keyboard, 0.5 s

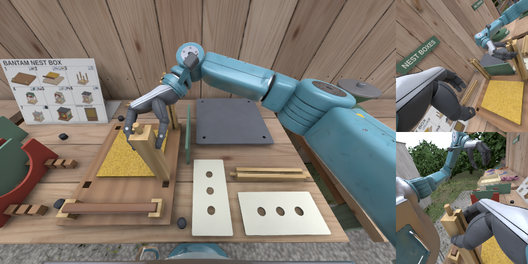R -113 238 180, 4 58 -81, -100 1 -4, 29, tips 15 23 124, 23 68 126, 7 66 126. L -400 121 202, 14 97 21, -55 25 -80, 50, tips 15 -14 124, 24 -79 125, 7 -80 125. Base. Head 0 48. Camera 495, 0 74 67, 100 0 0

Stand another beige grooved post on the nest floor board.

R> f1 k3 x15
